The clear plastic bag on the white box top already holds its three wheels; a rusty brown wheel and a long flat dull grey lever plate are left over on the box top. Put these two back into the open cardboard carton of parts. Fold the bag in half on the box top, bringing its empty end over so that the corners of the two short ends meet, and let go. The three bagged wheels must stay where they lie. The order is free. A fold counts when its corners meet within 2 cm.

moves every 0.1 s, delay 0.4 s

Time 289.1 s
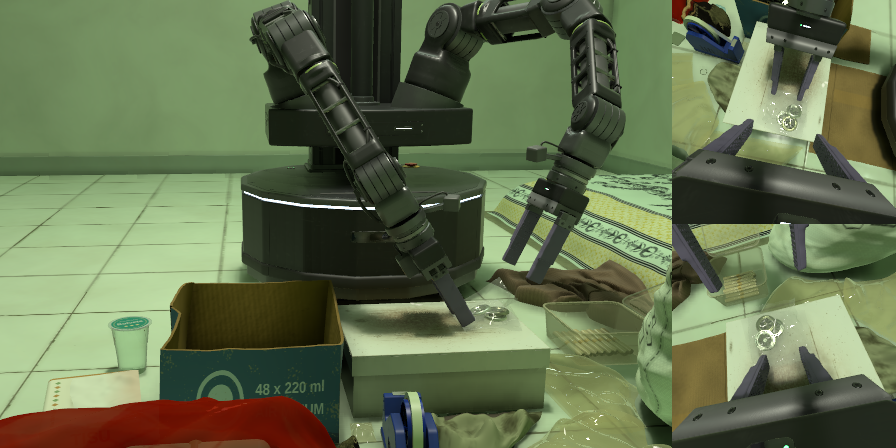C513 R553602540552585506512500401052e481490589 L576583545458591495487500599102e612473617

hold
hold
hold
hold
hold
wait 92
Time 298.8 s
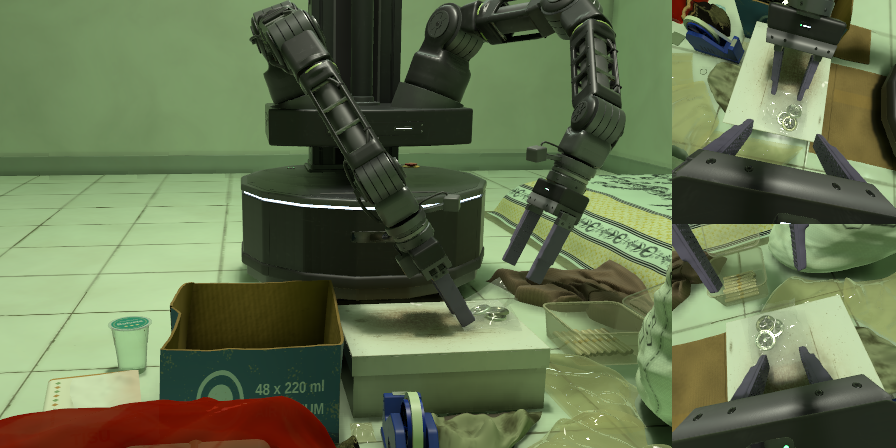C513 R553602540552585506512500401052e481490589 L576583545458591495487500599102e612473617

hold
hold
hold
hold
hold
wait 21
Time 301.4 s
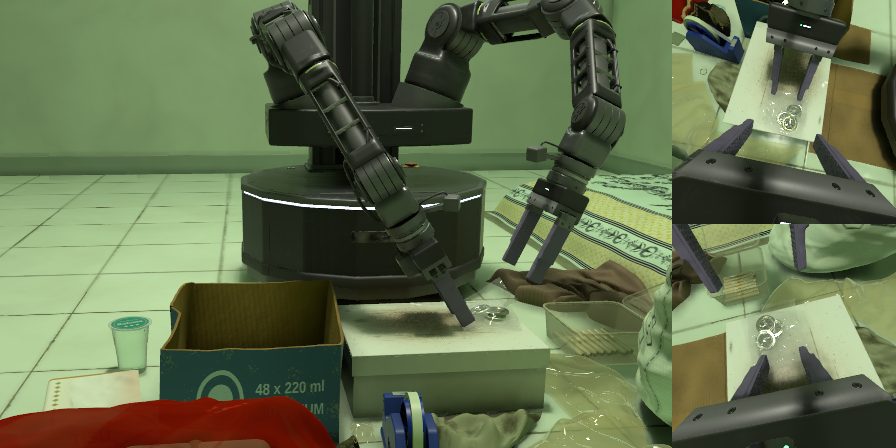C513 R553602540552585506512500401052e481490589 L576583545458591495487500599102e612473617

hold
hold
hold
hold
hold
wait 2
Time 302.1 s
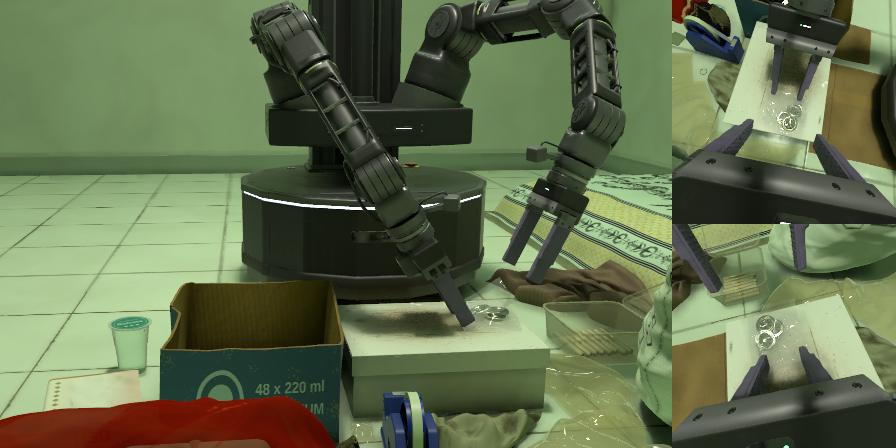C513 R553602540552585506512500401052e481490589 L576583545458591495487500599102e612473617

hold
hold
hold
hold
hold
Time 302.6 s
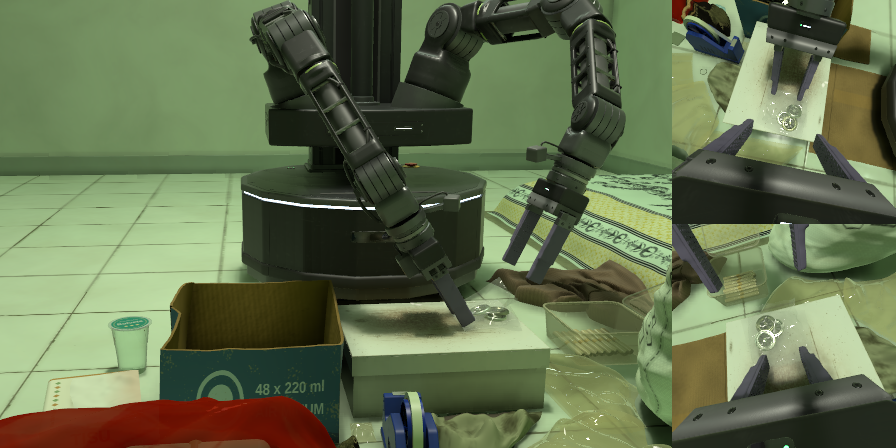C513 R553602540552585506512500401052e481490589 L576583545458591495487500599102e612473617

hold
hold
hold
hold
hold
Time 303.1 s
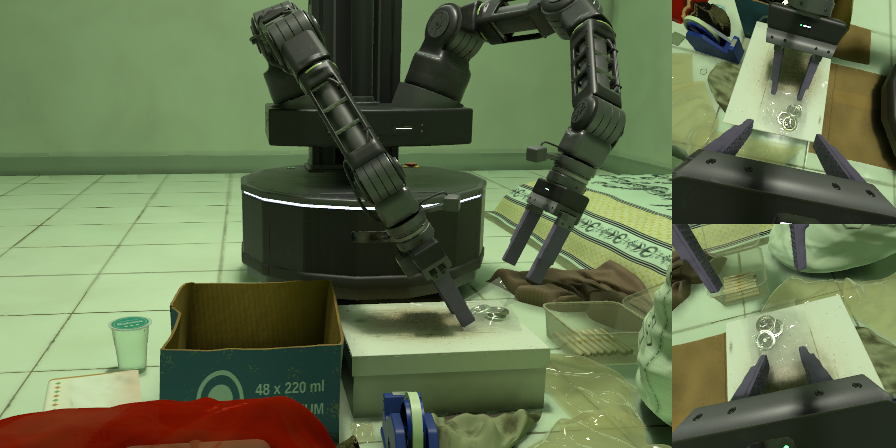C513 R553602540552585506512500401052e481490589 L576583545458591495487500599102e612473617

hold
hold
hold
hold
hold
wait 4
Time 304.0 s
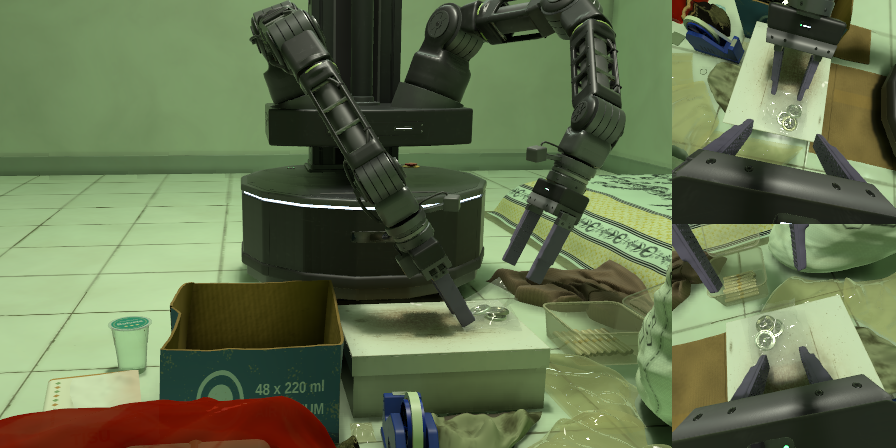C513 R553602540552585506512500401052e481490589 L576583545458591495487500599102e612473617

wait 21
L498501497500500503460
L496501494499499506460
L495501493498498507460
L494501494498498506500
L494501493498498506460
L494501493498499507460
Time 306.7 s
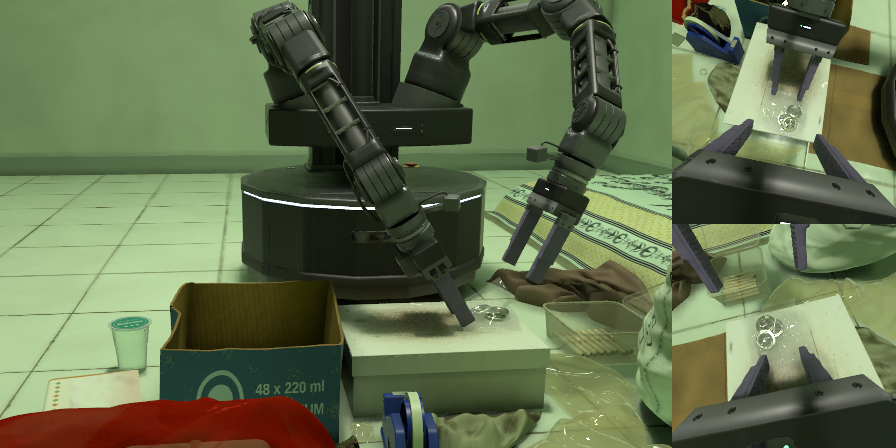C513 R553602540552585506512500401052e481490589 L576583544457590495487500599102e612474617

L495501493498499507460
L495501494498498506460
L495501494498498507460
L495503494498498507460
L496507495499499504460
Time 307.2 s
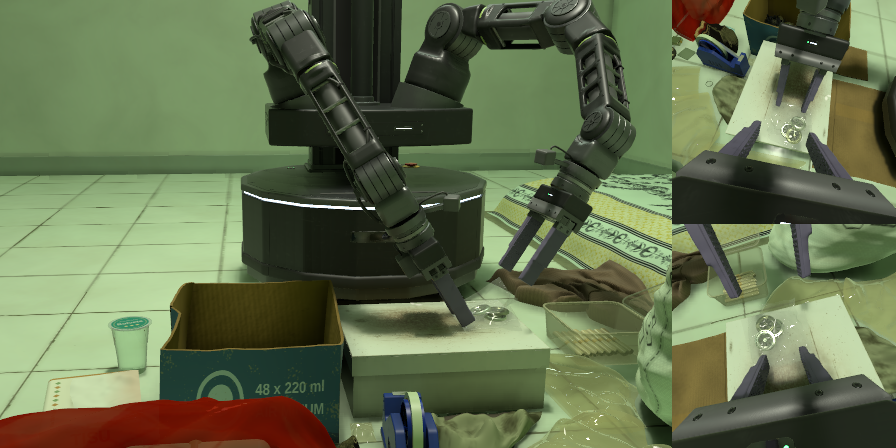C513 R553602540552585506512500401052e481490589 L573584541446584490484502599073e614481618

L497513496499499502462
L498516498
L500517499
L503517500
L504517500
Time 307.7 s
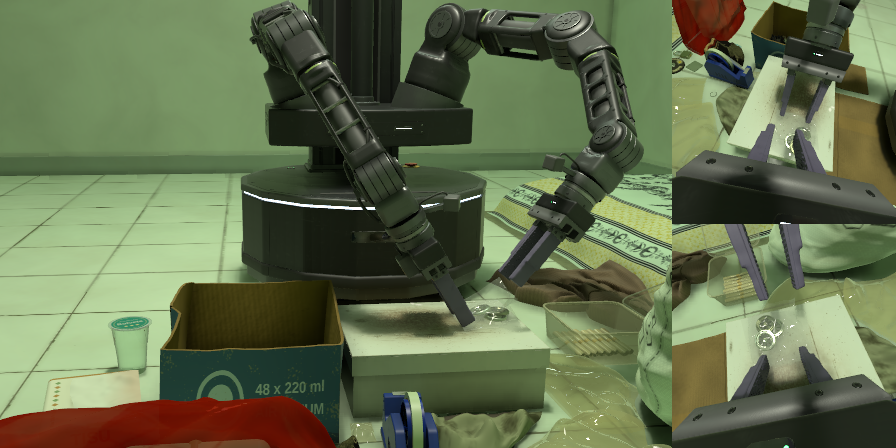C513 R553602540552585506512500401052e481490589 L570585537438577486481503598029e614488618

L504515500
L503514500
L502513500
L501511500
L500510500
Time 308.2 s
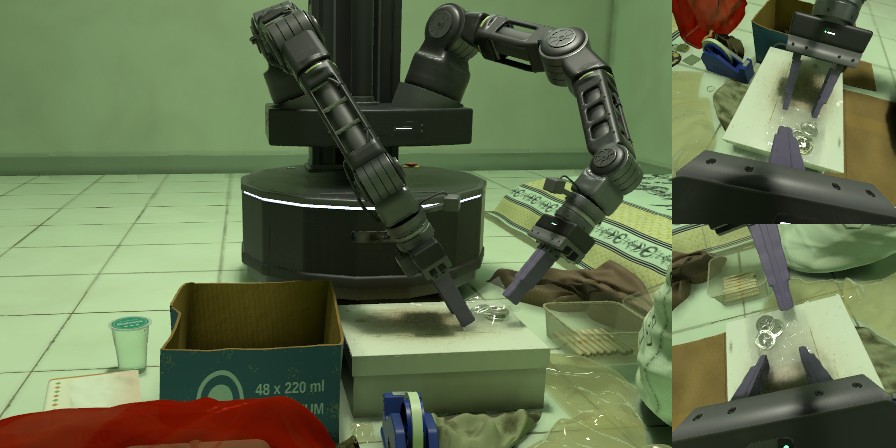C513 R553602540552585506512500401052e481490589 L570594537437576485480503598000e611496618

L500509500
L500506500
hold
hold
hold
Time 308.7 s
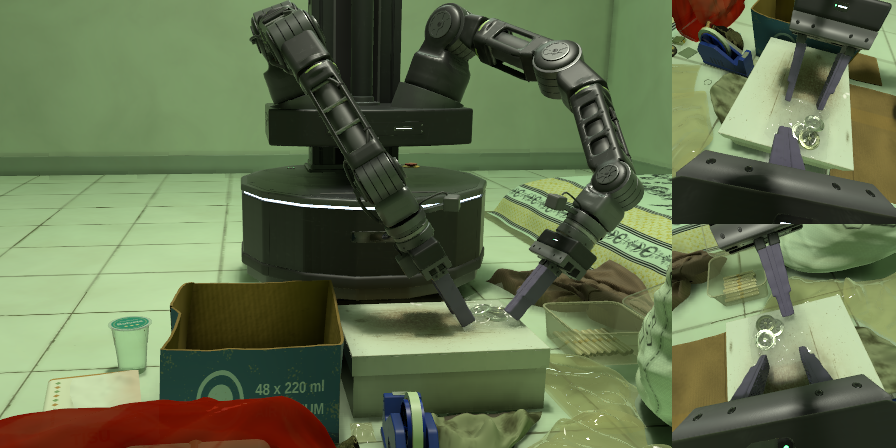C513 R553602540552585506512500401052e481490589 L571600537437576485481503598000e608502617

hold
hold
hold
hold
hold
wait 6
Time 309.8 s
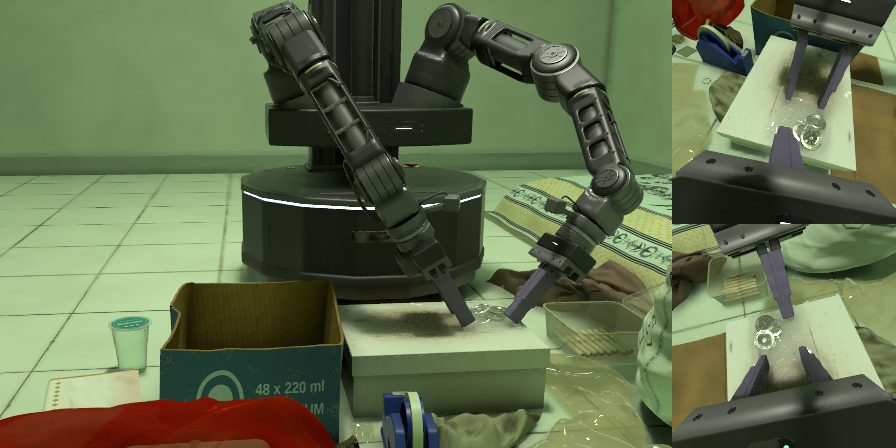C513 R553602540552585506512500401052e481490589 L571601537437576485481503598000e607503617

hold
hold
hold
hold
hold
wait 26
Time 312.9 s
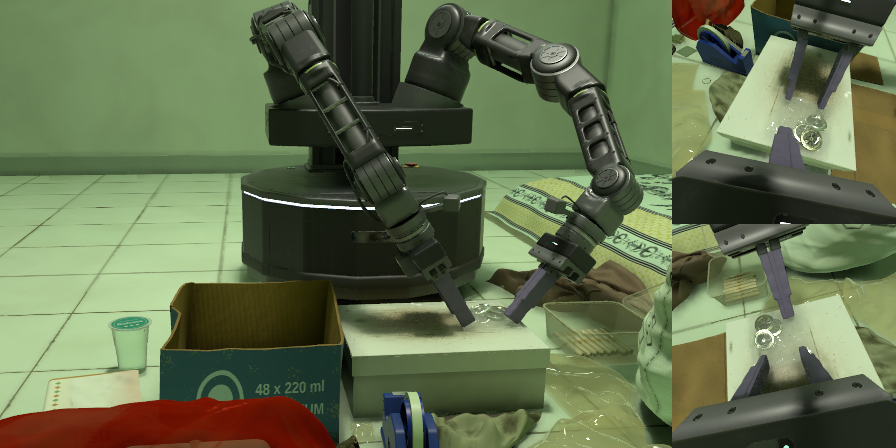C513 R553602540552585506512500401052e481490589 L571601537437576485481503598000e607503617

hold
hold
hold
hold
hold
hold
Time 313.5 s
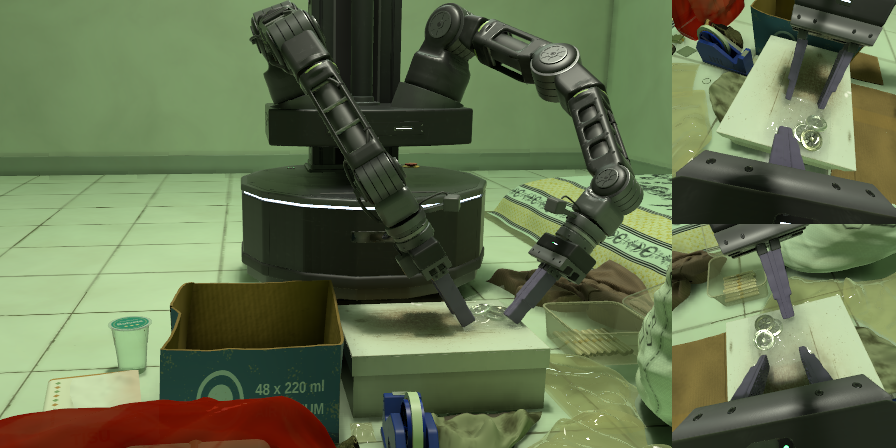C513 R553602540552585506512500401052e481490589 L571601537437576485481503598000e607503617

hold
hold
hold
hold
hold
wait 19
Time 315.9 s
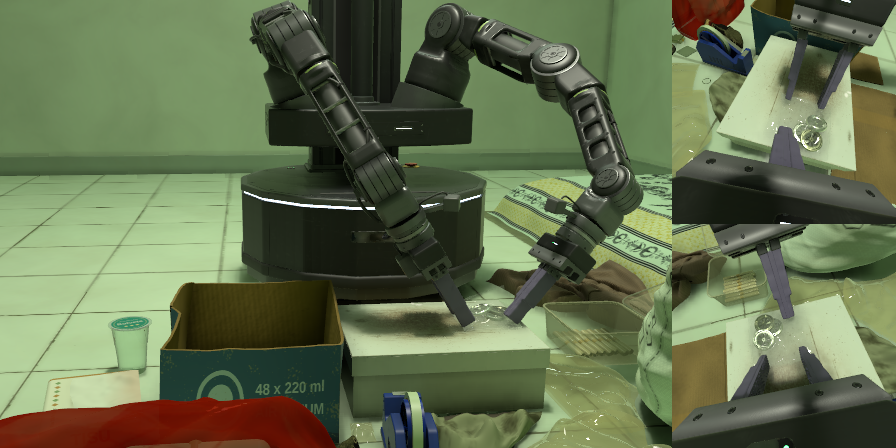C513 R553602540552585506512500401052e481490589 L571601537437576485480503598000e607503617

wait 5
L500502500500500500510
L500502500500500500508
hold
hold
hold
L500502501
L500502501500500500507
L500502500
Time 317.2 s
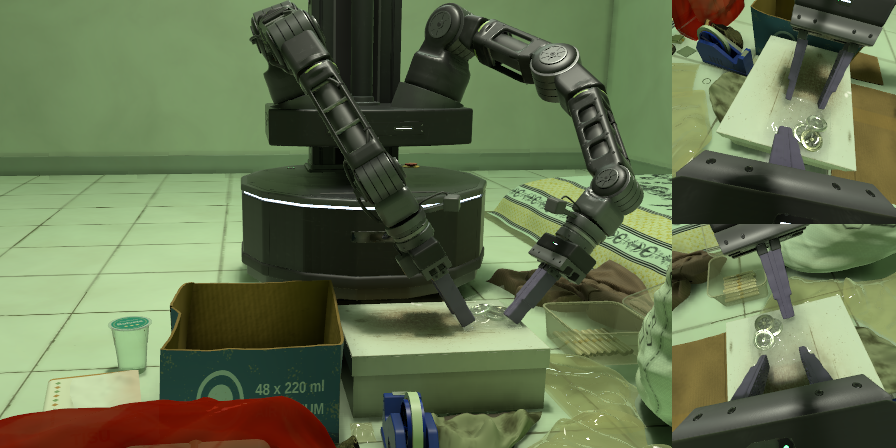C513 R553602540552585506512500401052e481490589 L571601537437576485481503598000e607503617

L501502498500500500513
L501502497
L501502497500500499519
L500502497
L500502497
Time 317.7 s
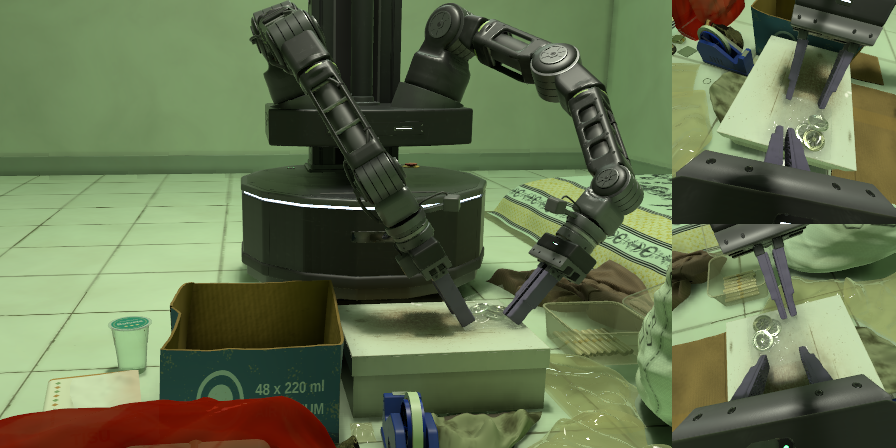C513 R553602540552585506512500401052e481490589 L571601537437576485480503598006e607503617

L500502497
L500502497
L501502497
hold
hold
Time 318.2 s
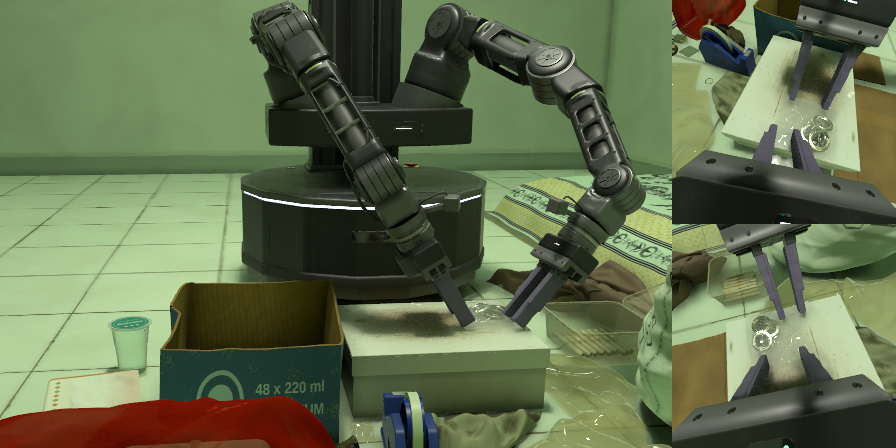C513 R553602540552585506512500401052e481490589 L572601535438577485481503598025e605504616

hold
hold
hold
hold
hold
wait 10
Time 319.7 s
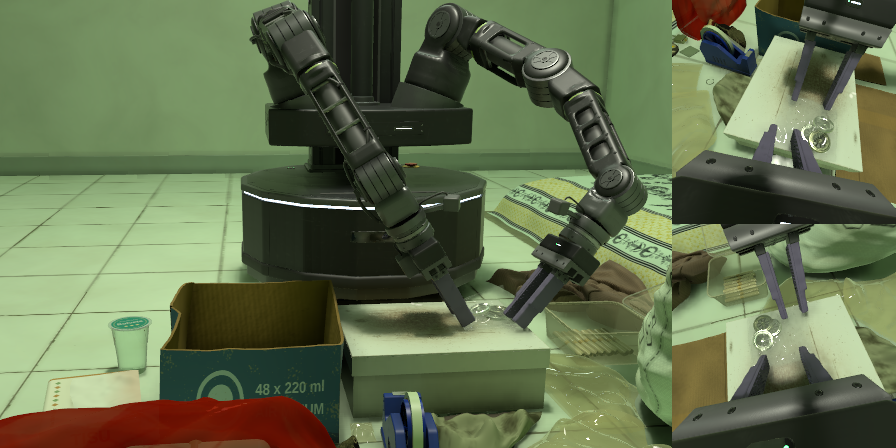C513 R553602540552585506512500401052e481490589 L572601534437577485481503598025e603505615

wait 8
L500502500
hold
hold
hold
hold
hold
